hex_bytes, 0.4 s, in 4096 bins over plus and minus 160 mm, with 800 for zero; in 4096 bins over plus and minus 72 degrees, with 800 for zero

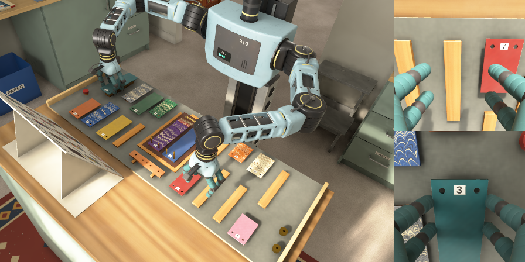R -306 813 1044, 0 100 0, -78 0 62, 53, tips 19 -34 131, 19 35 131, -19 35 131, -19 -34 131. L 66 779 545, 0 100 0, -78 0 62, 63, tips 19 40 131, 19 -39 131, -19 -39 131, -19 39 131. Base. Camera 862, 5 71 70, 100 -6 0

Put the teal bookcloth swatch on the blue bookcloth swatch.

88642C6F7800800800A808008008008008008008008008008008008008008008008008008006EF800800800800800800800800800800800800800800800
